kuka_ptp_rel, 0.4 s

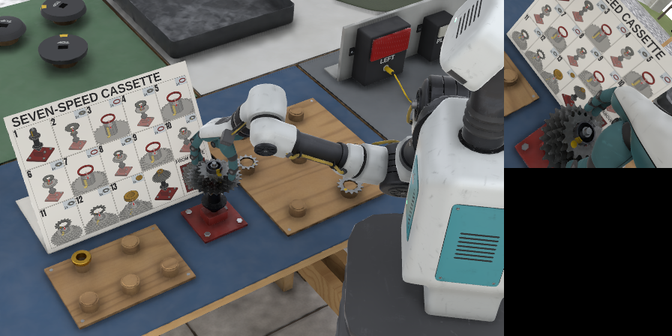R joints 0 31 120 10 -86 40, 430 -379 150, 4 2 -100, 88 -47 2, 75, tips 16 2 124, 23 92 126, 7 92 125, -10 40 61, -22 40 55. Torso joints 430. Base. Camera 226 955 1296, 7 -76 -65, -99 -12 3

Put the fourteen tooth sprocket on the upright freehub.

PTP_REL {A1 1.51, A2 2.07, A3 2.19, A4 2.14, A5 -3.32, A6 1.06}
SET_thumb({thumb_x -1.0, thumb_y 0.6, thumb_z 0.0})
SET_ring({ring_x 0.1, ring_y -0.3, ring_z 2.7})
SET_little({little_x 0.7, little_y -0.2, little_z 2.7})
